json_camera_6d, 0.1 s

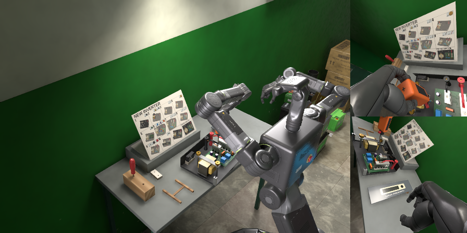R 579 -93 2047, 0 82 57, -100 -3 5, 19, tips 15 23 124, 15 71 125, 6 43 74, -10 40 66, -22 39 59. L 246 22 1801, 2 80 60, 100 -1 -1, 35, tips 15 -21 124, 24 -71 126, 6 -71 125, -10 -43 56, -22 -42 50. Base. Camera 1375, -1 -82 -57
{"right": {"position": [0.579, -0.093, 2.047], "rotation": [-0.061, 0.572, -0.818, -0.998, -0.032, 0.052], "gripper": 0.019, "thumb": [0.015, 0.023, 0.124], "index": [0.015, 0.071, 0.125], "middle": [0.006, 0.043, 0.074], "ring": [-0.010, 0.040, 0.066], "little": [-0.022, 0.039, 0.059]}, "left": {"position": [0.246, 0.022, 1.801], "rotation": [0.004, -0.601, 0.799, 1.000, -0.011, -0.013], "gripper": 0.035, "thumb": [0.015, -0.021, 0.124], "index": [0.024, -0.071, 0.126], "middle": [0.006, -0.071, 0.125], "ring": [-0.010, -0.043, 0.056], "little": [-0.022, -0.042, 0.050]}, "base": [0.000, 0.000, 0.000]}

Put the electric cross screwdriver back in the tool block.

{"right": {"position": [0.580, -0.093, 2.047], "rotation": [-0.062, 0.572, -0.818, -0.998, -0.033, 0.053], "gripper": 0.019, "thumb": [0.014, 0.023, 0.124], "index": [0.015, 0.071, 0.125], "middle": [0.006, 0.044, 0.074], "ring": [-0.010, 0.040, 0.066], "little": [-0.021, 0.040, 0.059]}, "left": {"position": [0.205, 0.044, 1.772], "rotation": [-0.091, -0.595, 0.799, 0.996, -0.062, 0.067], "gripper": 0.020, "thumb": [0.021, -0.067, 0.104], "index": [0.021, -0.047, 0.117], "middle": [0.005, -0.048, 0.115], "ring": [-0.010, -0.043, 0.056], "little": [-0.021, -0.041, 0.051]}, "base": [0.000, 0.000, 0.000]}
